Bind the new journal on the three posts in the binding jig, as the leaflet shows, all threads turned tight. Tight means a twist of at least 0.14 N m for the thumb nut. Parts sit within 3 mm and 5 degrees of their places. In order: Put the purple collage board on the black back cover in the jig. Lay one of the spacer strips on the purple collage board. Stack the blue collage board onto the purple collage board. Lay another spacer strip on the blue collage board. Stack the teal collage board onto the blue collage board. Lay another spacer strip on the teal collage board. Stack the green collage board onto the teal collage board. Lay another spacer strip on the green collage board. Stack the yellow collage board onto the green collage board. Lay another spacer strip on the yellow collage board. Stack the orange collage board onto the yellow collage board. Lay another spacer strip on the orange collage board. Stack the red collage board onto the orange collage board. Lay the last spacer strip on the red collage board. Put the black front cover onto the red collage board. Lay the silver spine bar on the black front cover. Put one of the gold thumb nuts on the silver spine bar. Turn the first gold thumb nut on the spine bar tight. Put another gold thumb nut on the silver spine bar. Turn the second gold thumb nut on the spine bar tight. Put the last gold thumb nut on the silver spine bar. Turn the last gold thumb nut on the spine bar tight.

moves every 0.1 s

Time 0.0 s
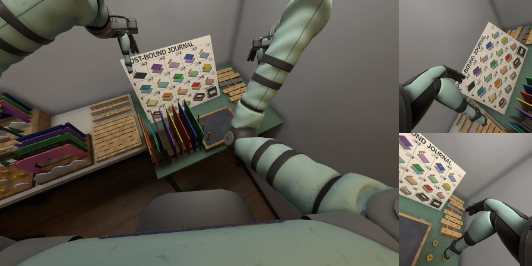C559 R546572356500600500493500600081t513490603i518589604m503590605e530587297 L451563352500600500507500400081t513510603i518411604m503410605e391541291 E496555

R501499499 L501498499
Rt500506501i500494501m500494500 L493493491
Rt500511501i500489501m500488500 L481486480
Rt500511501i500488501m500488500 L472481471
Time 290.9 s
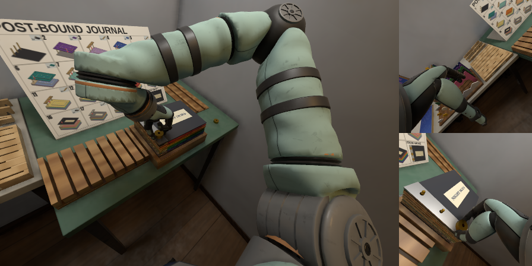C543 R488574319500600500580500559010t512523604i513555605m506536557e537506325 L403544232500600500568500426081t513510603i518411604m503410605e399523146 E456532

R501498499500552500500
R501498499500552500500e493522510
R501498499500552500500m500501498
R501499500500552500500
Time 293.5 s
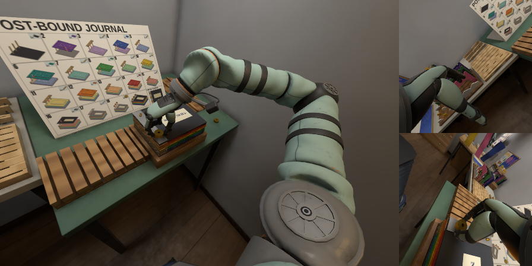C543 R488573319499600500408499460013t514522604i513557605m506538553e582532326 L403544232500600500567500426081t513510603i518411604m503410605e399523146 E456532

R501498499500478499500t500499500i500501500
R500497499501459500500t500499500
R500497500500449500500
R500498499500447500500t500498500m500500501
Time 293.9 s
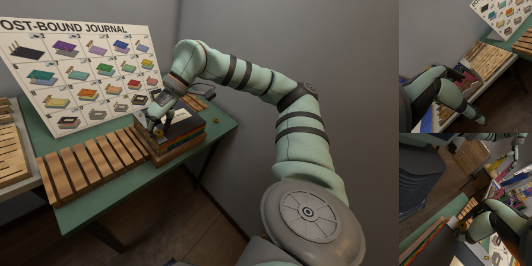C543 R488572319500600500441500419015t514521604i513559605m506538553e572536331 L403544232500600500567500426081t513510603i518411604m503410605e399523146 E456532

R500499498500448500500m500499502e454502512
R501499498501448499500
R501498498501447499500
R500498498501447499500
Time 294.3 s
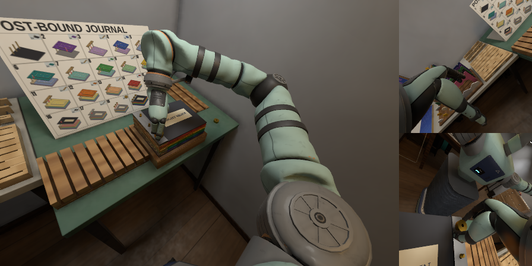C543 R488573319499600500517500401016t514519604i513559605m506537554e553535335 L403544232500600500568500426081t513510603i518411604m503410605e399523146 E456531

R500498499501447499500t499500500m500500502
R501499499501448500500i500501500m500500505
R501499499501448500500
R502498499501447500500m500500504
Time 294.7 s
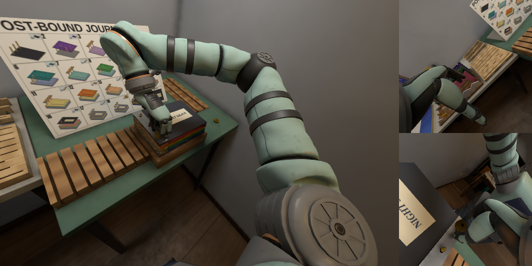C543 R488573319499600499582500443016t513519604i513559605m506537558e539524333 L403544232500600500568500426081t513510603i518411604m503410605e399523146 E456532

R502498499502447500500m499500503
R502498500502447500500
R501498500501447500500
R501498500501448500500m500500501
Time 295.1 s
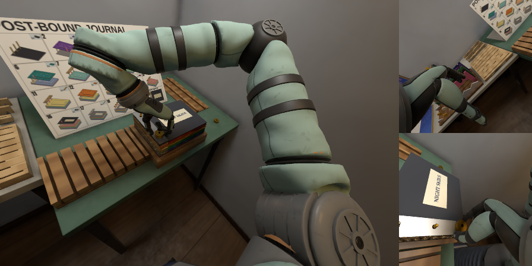C543 R488573319499600499598501520016t513519604i513560605m505537561e534511327 L403544232500600500568500426081t513510603i518411604m503410605e399523146 E456532

R502498500501448500500m500500501
R502499500500448500500
R502500500500448500500
R501500499500452500500
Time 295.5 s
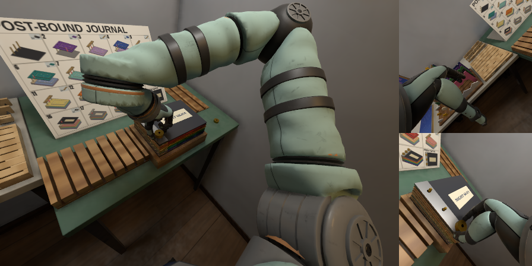C543 R488573319500600500554500584016t513519604i513560605m505537562e541505325 L403544232501600500567500426081t513510603i518411604m503410605e399523146 E456532

R501500499500471500500
R501499500500491501500
R501499500500499501500
hold
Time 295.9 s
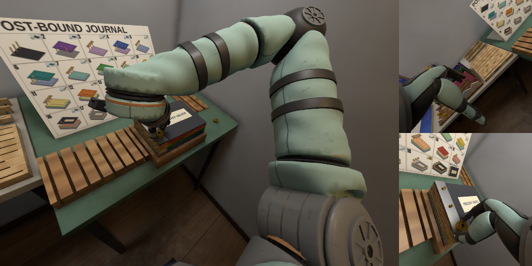C543 R488573319500600500529500596016t513519604i513560605m505537562e546505325 L403544232500600500568500426081t513510603i518411604m503410605e399523146 E456532

Rt500503500i500498500
Rt500505500i500496500
hold
R501499499t500504500i500496500
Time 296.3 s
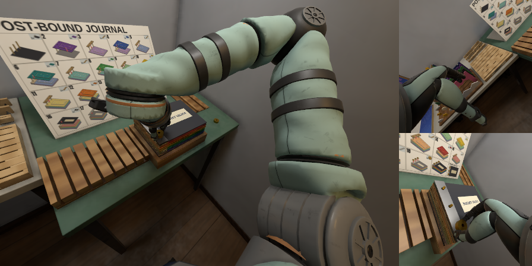C543 R488573319500600500530500595012t513522605i513557605m505537562e546505325 L403544232500600500568500426081t513510603i518411604m503410605e399523146 E456532

Rt499499500i500496500
Rt500503499
Rt500508498i501492498m500500498
Rt501513496i502489496m500500497
R501498499500504500500t501512497
R501498500500520500500t501513497i502488497m500500497
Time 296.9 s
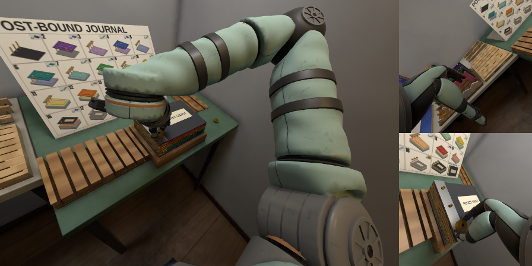C543 R488573319500600500532500595010t513524604i513556605m505537559e545505325 L403544232500600500567500426081t513510603i518411604m503410605e399523146 E456532

R501499500500537500500t501512497
R500499499500546500500i501489497m500500497
R501499499500548500500
R501499500500547500500
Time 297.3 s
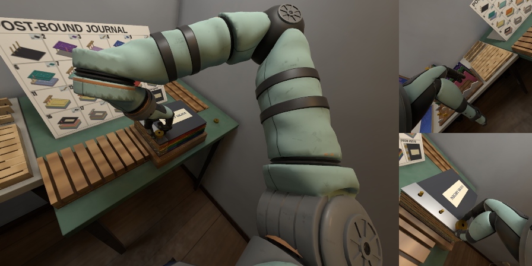C543 R488573319499600500583500556010t512524604i514555605m505537556e536507325 L403544232500600500568500426081t513510603i518411604m503410605e399523146 E456532

R501498499500547500500t503512497m500500498
R501499499500547500500e495522510
R501499500500544500500
R502498500500527499500m500501498
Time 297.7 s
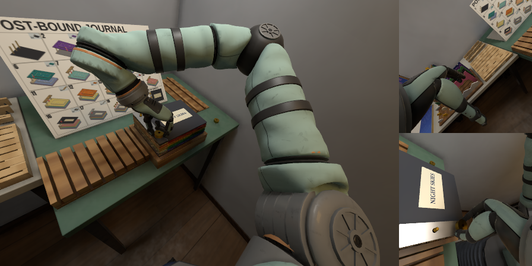C543 R488573319500600500599500489010t511524604i514556605m505537555e535515329 L403544232500600500567500426081t513510603i518411604m503410605e399523146 E456532

R502499499500509500500
Rt506513497
hold
Rt506516495i501486496
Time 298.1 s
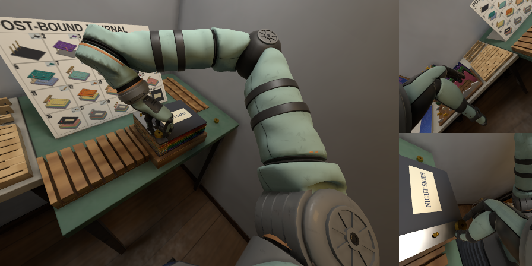C543 R488573319500600500598500482010t512523605i513555605m505538553e535516330 L403544232500600500567500426081t513510603i518411604m503410605e399523146 E456532

R501499500t506527489i503476490m500500501
Rt507533484i505470485
R501499500500501500500t507533484i504469484
Rm500500499
